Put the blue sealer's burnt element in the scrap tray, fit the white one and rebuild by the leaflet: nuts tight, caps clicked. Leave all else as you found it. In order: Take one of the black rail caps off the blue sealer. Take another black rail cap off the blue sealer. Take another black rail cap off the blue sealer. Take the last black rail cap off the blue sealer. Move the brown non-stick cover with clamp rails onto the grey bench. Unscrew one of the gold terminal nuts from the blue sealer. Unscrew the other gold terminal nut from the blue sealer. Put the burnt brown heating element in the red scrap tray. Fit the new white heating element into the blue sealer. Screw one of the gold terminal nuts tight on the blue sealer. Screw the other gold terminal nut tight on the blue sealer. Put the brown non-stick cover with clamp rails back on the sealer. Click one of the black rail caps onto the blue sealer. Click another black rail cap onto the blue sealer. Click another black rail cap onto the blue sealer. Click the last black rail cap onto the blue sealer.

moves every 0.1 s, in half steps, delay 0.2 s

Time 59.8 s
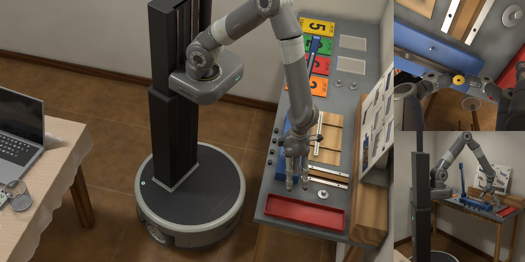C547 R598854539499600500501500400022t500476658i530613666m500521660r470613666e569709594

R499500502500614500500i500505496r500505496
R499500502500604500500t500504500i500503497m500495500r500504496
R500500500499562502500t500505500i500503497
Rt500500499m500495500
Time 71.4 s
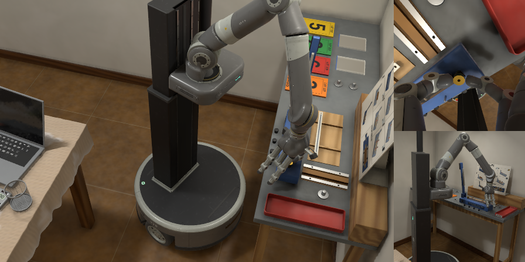C547 R598854539500600500413500451021t500477658i530622659m500521660r470621660e578713603

Rt500504497i500499501m500493496r500498502
Rt500508496i500495505m500489494r500494505
Rt500509496i500491507m500488494r500490508
R500500500500492500500i500492507
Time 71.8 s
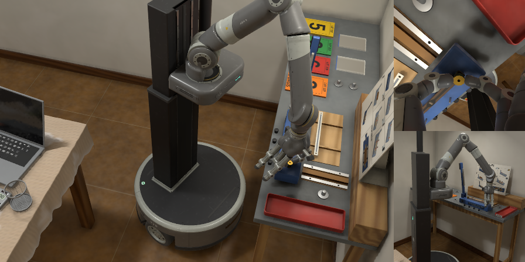C547 R598854539500600500409500459018t500477658i530623659m500519660r470624658e579714604

R498500499500450500500i500492506m500488495r500492506
R498498499500406500500i500492505r500492505
R498498499500390500500i500495503r500492505
R500500500500386500500t500508496r500492505
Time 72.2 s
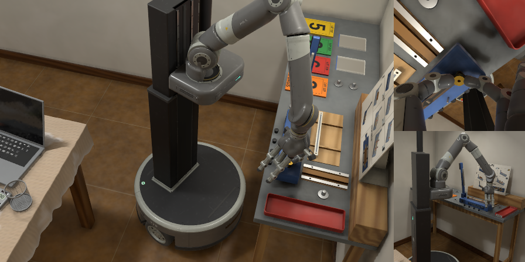C547 R598854539499600500417500444015t500479657i530614666m500518659r470614666e577713603

R500500500502386501500i500504498r500492505
R500500500503386499500r500492504
R500500500501386498500e472490470
R500500500500386500500
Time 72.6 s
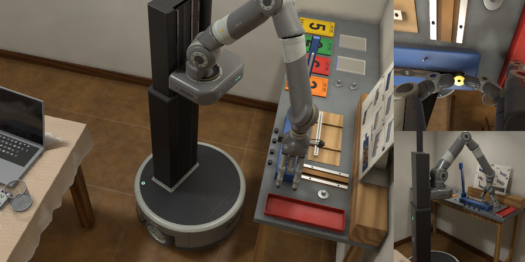C547 R598854539499600500488500401015t500479657i530604673m500518659r470604672e570709595

R502500501502386501500i500499500r500496502
R500500500502386501500
R500500500501386498500i500497501m500488494
R501500503501386498500i500495503
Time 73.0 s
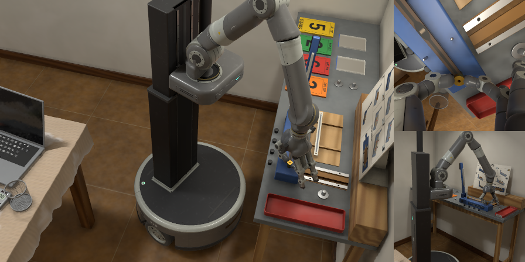C547 R598854539499600500570500428015t500479657i530607671m500518659r470598675e563707589

R499500502502386501500i500493503
R499500502500396500500t500506498i500496502m500491496
R500500500500438500500t500502499i500501499m500497499
R500500500500488500500t500499500i500505497m500501500
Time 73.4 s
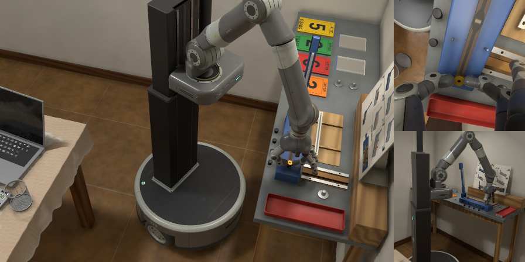C547 R598854539500600500600500509015t500479657i530602673m500518659r470595676e557707582

R500500500500548500500t500498500m500502500
R500500500500594500500t500497500i500503499m500502500
R500500500500614500500
R500500500500616500500
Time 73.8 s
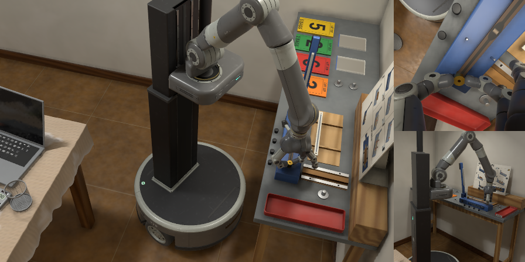C547 R598854539500600500598500521018t500478658i530603672m500520660r470595676e556707581

R500500500500614500500
R500500500500614500500t500501500i500504497m500501500r500507496
R498500499499614502500i500511492r500517491e536508536
R498500499499614502500i500513491r500517490
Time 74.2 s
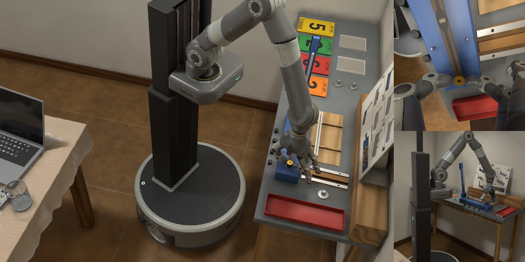C547 R598854539500600500578500438021t500476658i530605672m500521660r470595676e562707587

R500500500500614500500i500511492r500516489
R500500500500614500500t500499500i500507495r500511492
R500500500498612499500i500505496r500509493
R500500500497612501500
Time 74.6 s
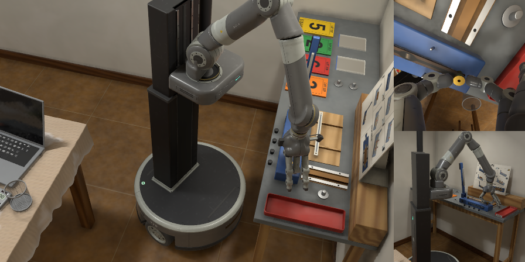C547 R598854539500600500501500400021t500477658i530618663m500522660r470613666e569709594

R499500502499614502500
R499500502500606500500t500504500i500502498m500496500r500504497
R500500500500562500500t500505500m500495500
Rt500505500m500495500
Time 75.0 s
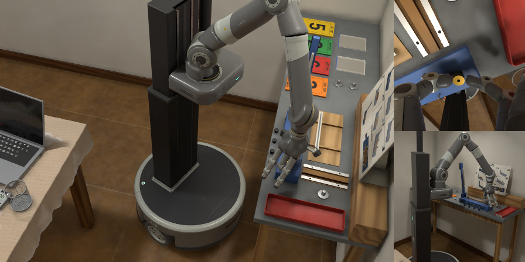C547 R598854539499600500423500436022t500476658i530622659m500522660r470621660e577712602

Rt500500499m500498499
Rt500503498i500499500m500493496r500497502
Rt500506496i500496503m500488493r500493506
Rt500508496i500493505m500487493r500493506
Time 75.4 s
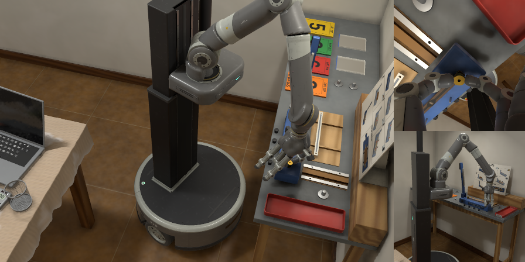C547 R598854539500600500409500459018t500478658i530622659m500519661r470625657e579714604

R500500500500492500500t500509496i500494504m500487494r500492506
R500500500500452500500i500496503r500492506
R498500499500408500500r500492506
R498498499501388498500i500501499r500492505
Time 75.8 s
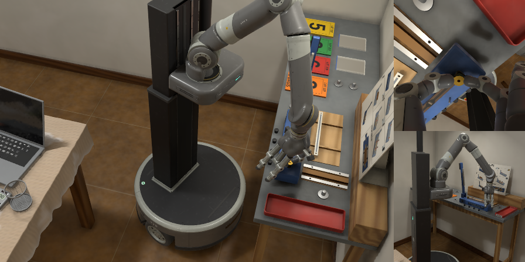C547 R598854539499600500410500457015t500479657i530610669m500517659r470617664e579714604

R500500500500384500500r500492505
R501500498500386500500r500493504
R500500500502386501500r500492504
R500500500503386499500
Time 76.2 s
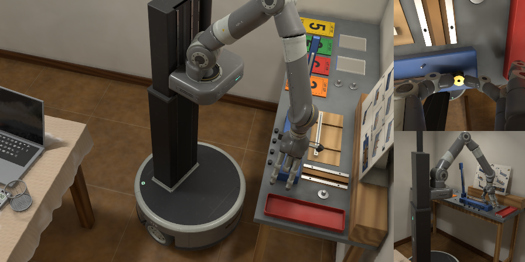C547 R598854539500600500467499405015t500479657i530605672m500517659r470607670e572710597

R500500500503386499500i500504497r500494503
R500500500500386500500r500495502
R502500501500386500500e476496478
R502500501500388500500
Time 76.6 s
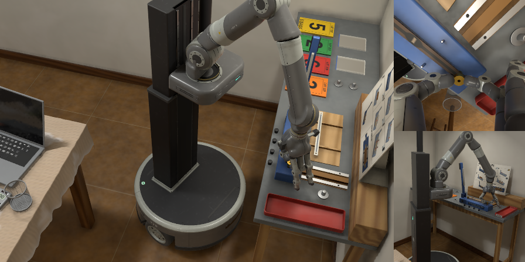C547 R598854539500600500552500415015t500479657i530603673m500517659r470599674e564708589

R499500502502388501500
R499500502502386501500
R499500502501394498500t500506497i500505497m500490495
R499500502501436498500t500502499i500502499m500496499
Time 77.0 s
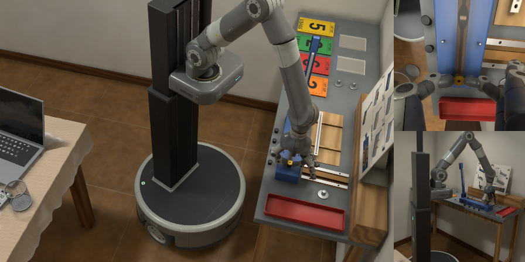C547 R598854539499600500599501486015t500479657i530602674m500517659r470595676e558707584

R500500500500490500500t500499500i500501500m500501500
R500500500499550502500t500498500i500499500m500502500
R500500500500594500500t500497500
R500500500500612500500i500498502
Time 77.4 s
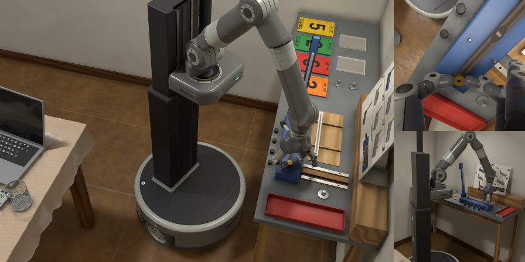C547 R599854539500600500594500534017t500478658i530603674m500518660r470595676e555707580

R498500499500616500500i500501500m500502500r500505498
R500500500500616500500
R500500500500614500500t500501500i500506497r500507496
R500500500500612500500t500501500i500511493r500515491e535508535
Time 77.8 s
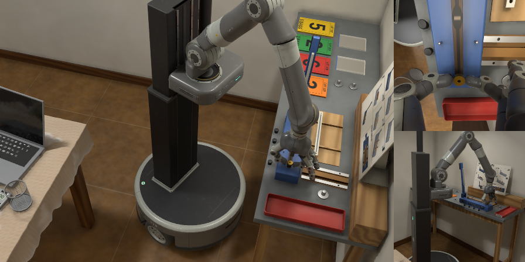C547 R598854539500600500590500456021t500476657i530601674m500521660r470596676e560707586

R498500499499612502500i500516489r500516490
R500500500499614502500r500514491
R500500500498614499500i500507495r500511492
R498500499498614499500i500507494r500508494
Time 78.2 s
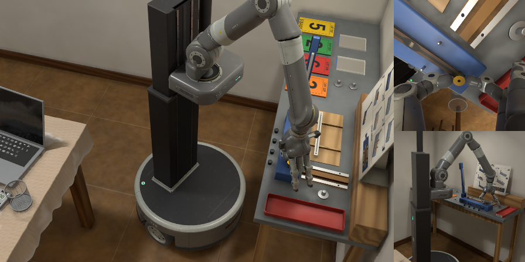C547 R598854539499600500524500403022t500476657i530611668m500522660r470611667e567709593

R499500502500614500500t500500501r500505496
R499500502500614500500i500504496
R500500500500604500500t500504500i500505495m500496500r500503498
R500500500499562502500t500501500m500495500
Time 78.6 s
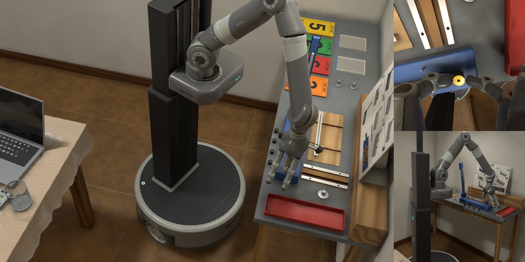C547 R598854539500600500439500420022t500476658i530620662m500522660r470622659e574711600

Rm500495500
R498500499500500500500m500499499
Rt500504498i500504497m500495497r500499501
Rt500507496i500499500m500491495r500496504
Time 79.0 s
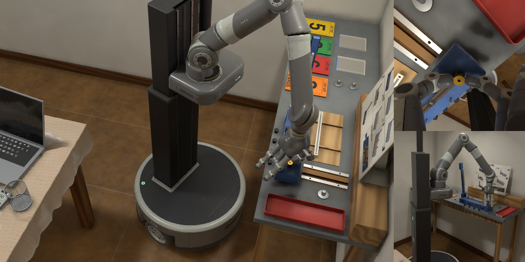C547 R598854539499600500409499460018t500477658i530619662m500519660r470624658e579714605

Rt500509495i500495504m500488493r500492507
R500500500500492500500t500508496i500492506m500488494r500491507
R500500500500452500500t500508496i500492506r500492506
R501498498500408500500t500508497i500492506r500492506
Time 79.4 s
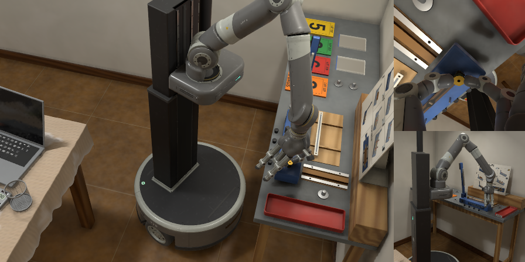C547 R598854539500600500409500459016t500478657i530618662m500517659r470620662e579714605

R501498498500388500500i500492505m500488495r500492505
R501498498500384500500i500493504
R500498500501386498500
R500500500503386499500i500495503m500488494r500495503
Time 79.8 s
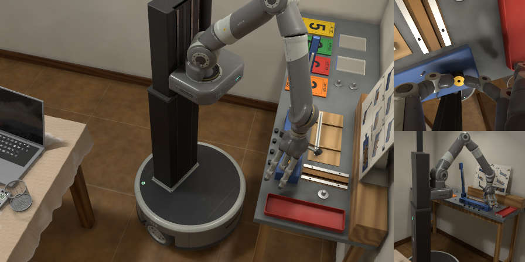C547 R598854539499600500447499415015t500479657i530609670m500517659r470609669e574711599

R500500500502386501500i500494503r500494503
R502500501500386500500
R502500501500388500500r500496502
R500498500502388501500i500497501r500496502
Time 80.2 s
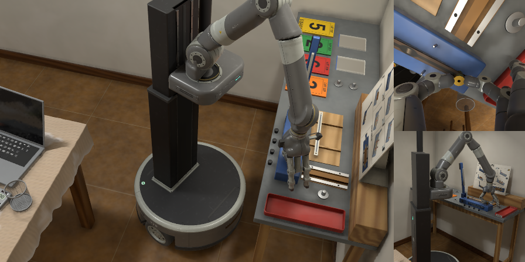C547 R598854539499600500533500405015t500479657i530601674m500517659r470603673e566708592

R502500501502386501500i500496501r500496502
R501500503500386500500
R499498502501386498500
R499500502502394501500t500506497m500491496r500499500
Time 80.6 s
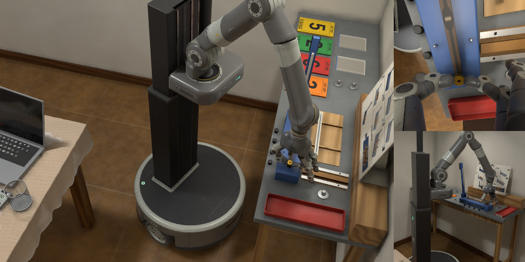C547 R599854539499600500594501465015t500479658i530596676m500517659r470597675e560707585

R500500500500438500500t500502499m500497499
R500500500500490500500t500499500i500501500m500501500r500501500
R500500500500548500500t500498500m500502500e518500516
R500502500500594500500t500497500m500502500
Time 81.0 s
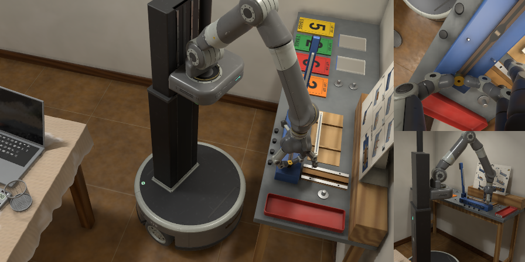C547 R599854539500600500594500535016t500479658i530594676m500518659r470595676e554707580

R500500500500612500500
R500500500500616500500
R500500500500614500500
R500500500500614500500i500509495r500509495
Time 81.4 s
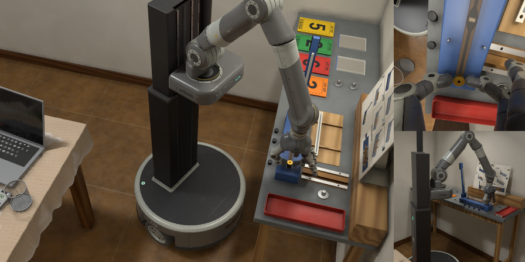C547 R599854539500600500597500478021t500476658i530596676m500520660r470597676e559707584

R498500499499614502500i500518490m500501500r500518489
R498500499499614502500i500520488r500519488
R500500500500614500500t500501500r500513491
R499500502500614500500i500510492r500509493
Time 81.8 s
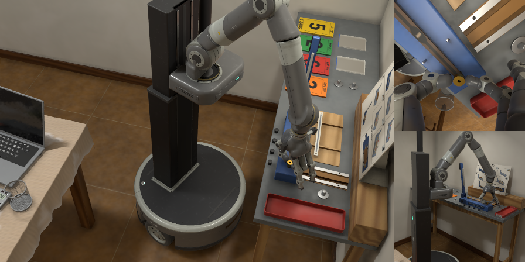C547 R598854539499600500544500410022t500475658i530604671m500521660r470605671e565708591

R497500501498612499500i500508494r500507494
R500500500497612501500
R500500500499614502500e542520542
R500500500500606500500t500504500i500501498m500496500r500503498
